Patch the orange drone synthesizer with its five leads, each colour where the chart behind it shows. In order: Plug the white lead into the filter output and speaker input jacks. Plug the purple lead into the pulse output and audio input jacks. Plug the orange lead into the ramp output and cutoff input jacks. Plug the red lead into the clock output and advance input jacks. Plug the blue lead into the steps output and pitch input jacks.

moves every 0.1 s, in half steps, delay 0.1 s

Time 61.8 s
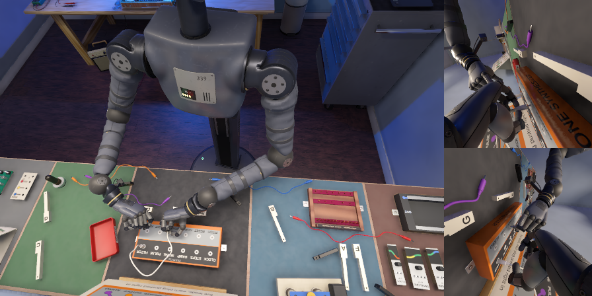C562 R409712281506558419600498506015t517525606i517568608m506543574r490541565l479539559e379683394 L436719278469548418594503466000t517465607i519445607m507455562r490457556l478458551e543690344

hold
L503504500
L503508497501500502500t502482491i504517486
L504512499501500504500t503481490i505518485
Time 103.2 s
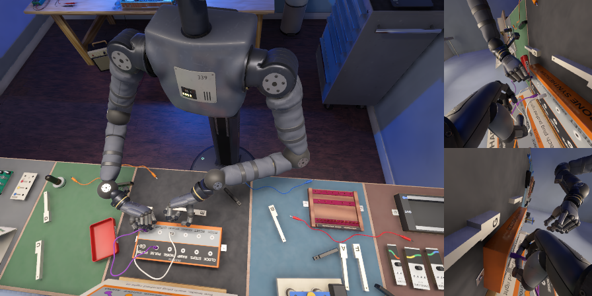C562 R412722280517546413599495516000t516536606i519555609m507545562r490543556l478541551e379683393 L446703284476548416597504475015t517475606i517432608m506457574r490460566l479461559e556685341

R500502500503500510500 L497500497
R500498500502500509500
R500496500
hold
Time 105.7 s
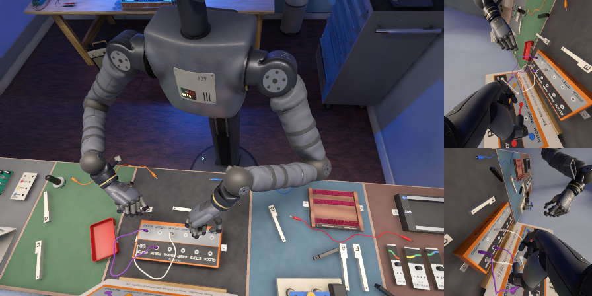C562 R410689291490573433599498484015t517526607i518568608m507543574r490540566l478540558e362669397 L477676274501580440600499500015t517475606i517432608m506457574r490460566l479461559e566672324

R492422509526522487500l500500501 L543466493516502510500
R493428513523520487500 L542470494515504509500
R491436515518516488500l500499501 L537474495513504507500
R493452513512510493500 L526480497509502505500
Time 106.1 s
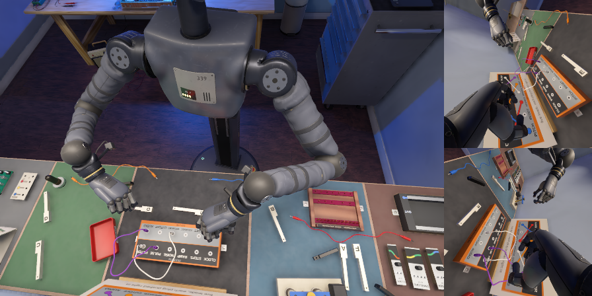C562 R408673293489585448594493468015t517526607i517568608m507543574r490540566l478540559e359665389 L486669273494586450600506498015t517475606i517432608m506457574r490460566l479461559e575665324

R495468509507506497500e497492487 L514488499505500503500
R497484505505502496500 L507496499
R498492501 L504498499
L503500500500502500500
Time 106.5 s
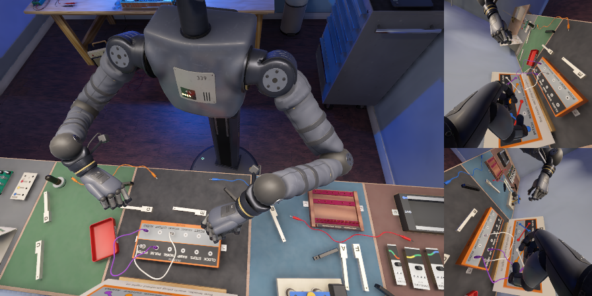C562 R407667295490588453593491464015t517526607i517568608m507543574r490540566l478539559e357663386 L489667273492588453600508498015t517475606i517432608m506457574r490460566l479461559e578662325

R500498500
hold
R500500500500502500500
hold
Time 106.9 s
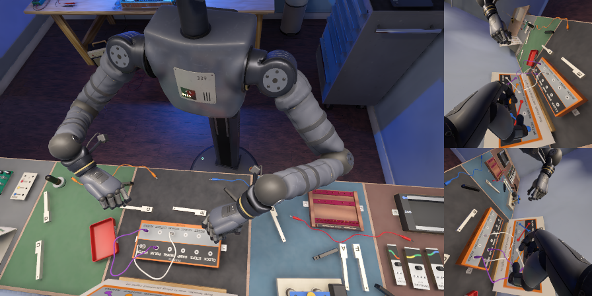C562 R407667295490588453593491464015t517526607i517568608m507543574r490540566l478539559e357662386 L489667273491588453600509497015t517475606i517432608m506457574r490460566l479461559e579662325

L500500500
B499500499
B491500489
B477501471
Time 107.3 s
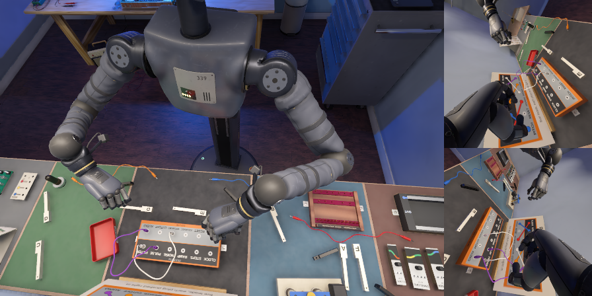C562 R407667296490588454592491463015t517526607i517568608m507543574r490540566l478539559e357662386 L489667273491588453600509497015t517475606i517432608m506457574r490460566l479461559e579662325

R499496508 L498496507500500500500 B464501454
B459502448
R500494516 B463502453
B474501466
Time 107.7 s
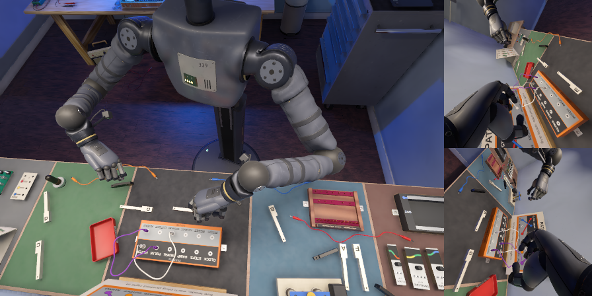C562 R398666322484588455587491451015t517526607i517568608m507543574r490540566l478539559e360662413 L476666288485588455598508483015t517475606i517432608m506457574r490460566l479461559e573662326

B489500488
R501506479 L503510482
hold
hold
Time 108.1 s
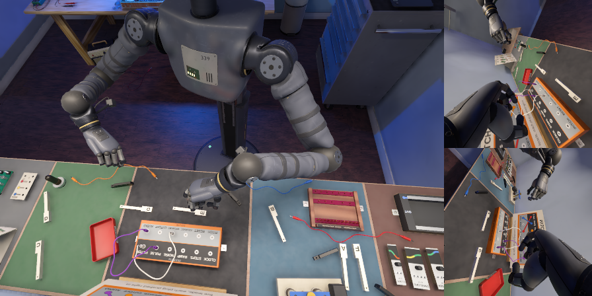C562 R397667328482588456585491448015t517526607i517568608m507543574r490540566l478539559e364662427 L474667291483588455598508480015t517475606i517432608m506457574r490460566l479461559e571662327

R500498510
L500494510
hold
hold
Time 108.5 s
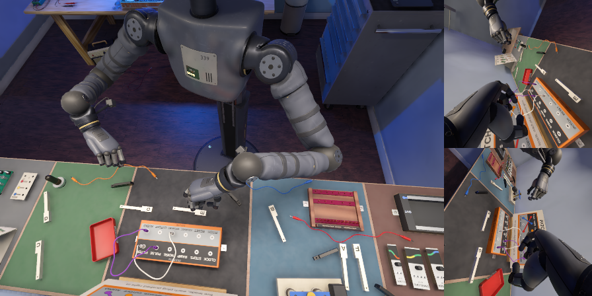C562 R397666329482588456585491448015t517526607i517568608m507543574r490540566l478539559e363662426 L474666293483588455598508480015t517475606i517432608m506457574r490460566l479461559e571662327

hold
hold
R519498498503506495500t500501500
R538496490506512488500t500505498i500495498r500500499
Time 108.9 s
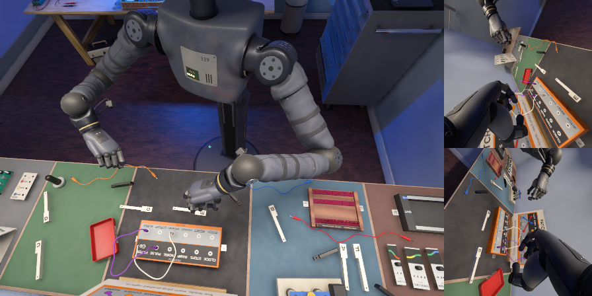C562 R397667328482588456584491447015t517526607i517568608m507543574r490540566l478539559e363662426 L474667292483588455598509480015t517475606i517432608m506457574r490460566l479461559e571662327

R553496480509518482500t500502500i500497500
R559500475514524479500t501506498i501495498m500500499l501500499
R561502476515526477500t500499501i500500501m500500501l501500500
R557504482515526480500t500503499i501496499m500500499r500500499l500500499
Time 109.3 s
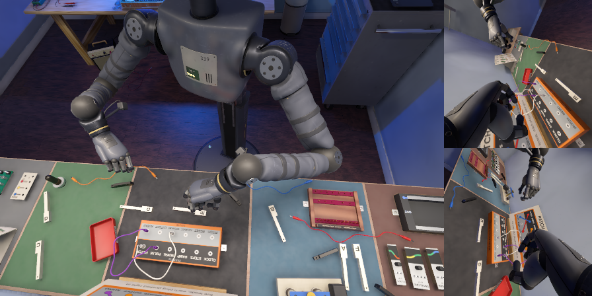C562 R409667324489593466574485434008t518531605i518564606m507543573r490540566l479539559e368666417 L474667292483588455598509480015t517475606i517432608m506457574r490460566l479461559e571662327

R554506487515526480500t500498501i500502501m500500501r500500501l500500501
R551512490515526480500r500500501
R546518491516526482500i499503501
R543526496515528483500
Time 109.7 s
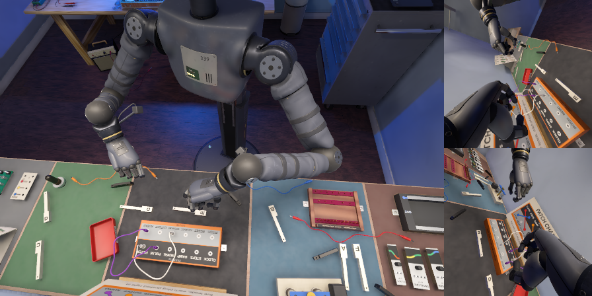C562 R421669322498598478557484420009t518530606i518565607m507543574r490540566l479539560e375671408 L474667292483588455598508480015t517475606i517432608m506457574r490460566l479461559e571662327

R534536504516530485500
R523542512514530486500e537532514
R507544518514530489500e531530526
R495546522514530489500
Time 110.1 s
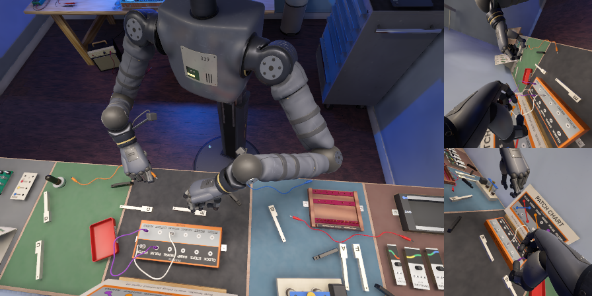C562 R427677323505599489536488408010t518529606i517566608m507543574r490540566l479539560e383677407 L474667292483588455598509480015t517475606i517432608m506457574r490460566l479461559e571662327

R486544524512532490500
R482542525512532493500
R477540526511534494500
R477540526509534495500
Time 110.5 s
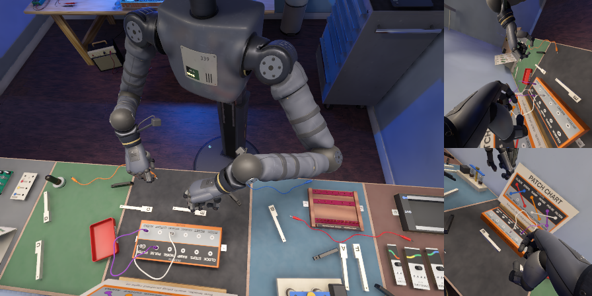C562 R424686329511599497512495401010t518529606i517566608m507543574r490540566l479539560e387682415 L474667292483588455598509480015t517475606i517432608m506457574r490460566l479461559e571662327

R476540527507534497500
R475540526507536497500
R475540526506536498500
R475540526504536499500
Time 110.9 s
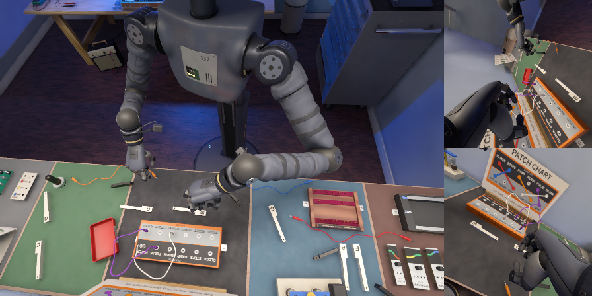C562 R419695334514599499486501401010t518529606i517566608m507543574r490540566l479539560e391685424 L474667292483588455598509480015t517475606i517432608m506457574r490460566l479461559e571662327

R475542526503536500500
R476544527500536500500
R474546529500536500500
R474548529498536501500
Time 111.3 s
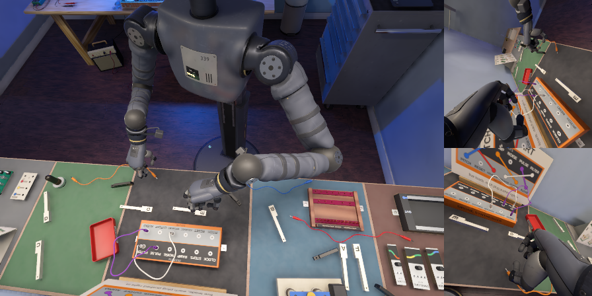C562 R414705340514599497460503409010t518529606i517566608m507543574r490540566l479539560e396687435 L474667292483588455598509480015t517475606i517432608m506457574r490460566l479461559e571662327

R474552529498536501500
R476554527496534501500
R479556525496528501500
R484554521497522500500
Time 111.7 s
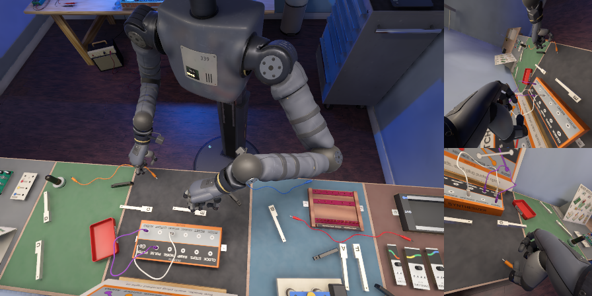C562 R408716346512599491438501422010t518529606i517566608m507543574r490540566l479539560e404688446 L474667292483588455598509480015t517475606i517432608m506457574r490460566l479461559e571662327

R489542512498514501500
R494530505
R497518503500500500500
R498510501
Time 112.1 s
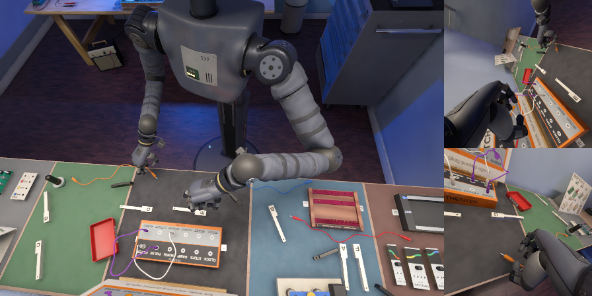C562 R406724348511599489431500427010t518529606i517566608m507543574r490540566l479539560e408688451 L474667292483588455598509480015t517475606i517432608m506457574r490460566l479461559e571662327

hold
R501502502
hold
hold
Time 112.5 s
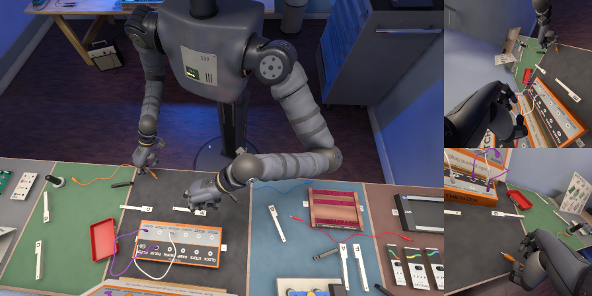C562 R406725349511599489431500427010t518529606i517566608m507543574r490540566l479539560e408688452 L474667292483588455598509480015t517475606i517432608m506457574r490460566l479461559e571662327

hold
R495528491500504500500
R490556485500510500500
R494560489
R497548497e502502499
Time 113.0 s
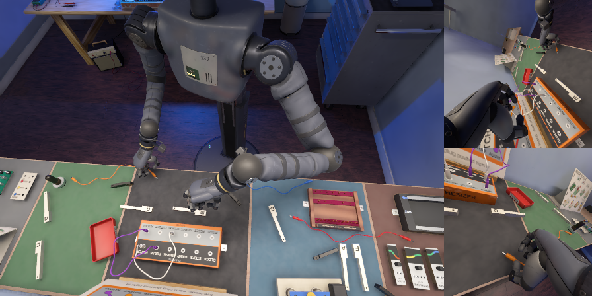C562 R405731347511599489429500430010t518529606i517566608m507543574r490540566l479539560e411689451 L474667292483588455598509480015t517475606i517432608m506457574r490460566l479461559e571662327

R500532500
R498518501
hold
hold
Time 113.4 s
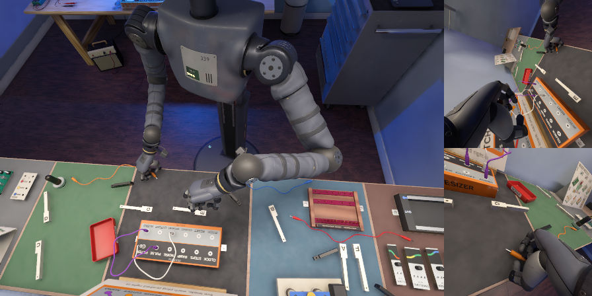C562 R405739346511599489428500430010t518529606i517566608m507543574r490540566l479539560e411689450 L474667292483588455598509480015t517475606i517432608m506457574r490460566l479461559e571662327

R500504500t500504500i501496500
hold
Ri501495500
Ri500496501
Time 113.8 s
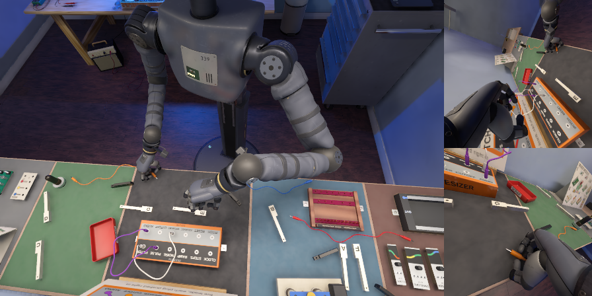C562 R405739346511599489428500430006t518532606i518562607m507543574r490540566l479539560e411689450 L474667292483588455598509480015t517475606i517432608m506457574r490460566l479461559e571662327

Rt500502501i500496501
Ri500496501
Rt499503500i500495500
Ri501495500
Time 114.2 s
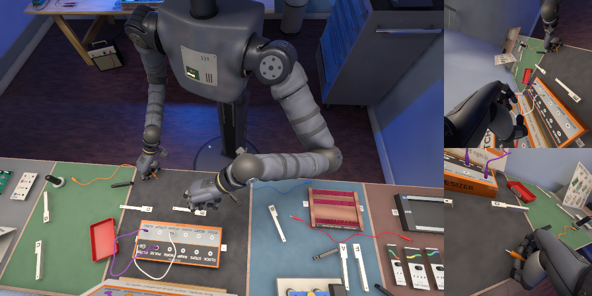C562 R405738346511599488428500430002t518534606i518558608m507543574r490540566l479539560e411689450 L474667292483588455598509480015t517475606i517432608m506457574r490460566l479461559e571662327

Rt500500499i500499499
Rt501502498i501497498m500500498r500500498l500500498
Rt501505497i501495496m500500497r500500497l501500497
Rm500500497
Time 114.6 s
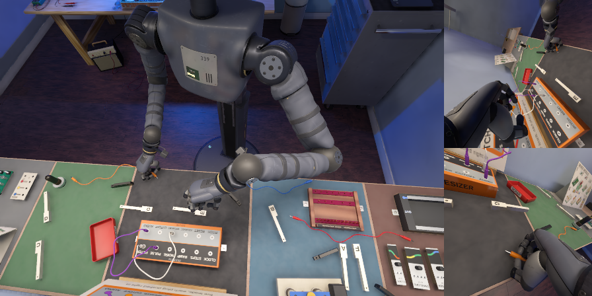C562 R404739346511599488428500430000t518534605i519556607m507543573r490540565l479539559e411689450 L474667292483588455598509480015t517475606i517432608m506457574r490460566l479461559e571662327

Rt501506498i501494498m500500497r500500497l501501497
Rm500500497r500500497
Rm500500497l500500498
Rt500506498m500500497r500500497l500500498
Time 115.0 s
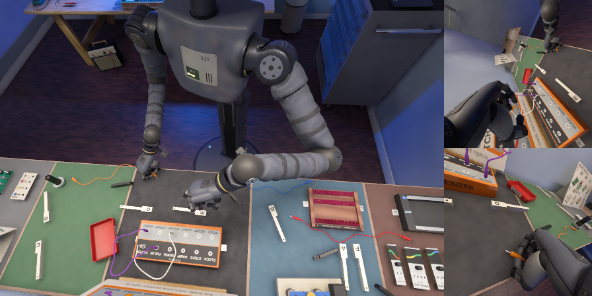C562 R404739346511599488428500430000t518535605i519556607m507544569r490540562l479540555e411689450 L474667292483588455598509480015t517475606i517432608m506457574r490460566l479461559e571662327

hold
R501502502t501508497i501493497m500500497r500501497l500501498
R498496501t501512494i502489494m500500497l500501498
R496486501500498500500t501513494i502488493r500501498
